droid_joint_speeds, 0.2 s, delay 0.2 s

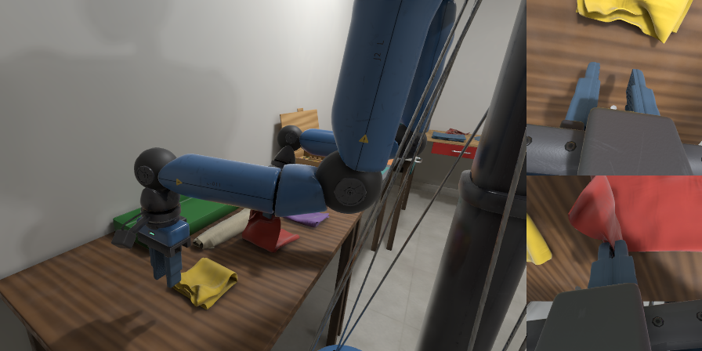R joints -29 -8 103 15 -83 40, 361 4 98, 6 32 -94, -19 -92 -33, 3. L joints 21 -3 97 0 -94 -111, 397 335 82, 0 -1 -100, -100 0 0, 30. Torso joints 800. Base. Camera -2 626 456, 50 -80 -32, -84 -54 4

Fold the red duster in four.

[0.01, -0.01, 0.01, 0.00, 0.00, -0.01, 1.00, -0.01, -0.01, 0.02, 0.00, 0.00, 0.01, 0.69, 0.000, 0.000, 0.000, 0.00]
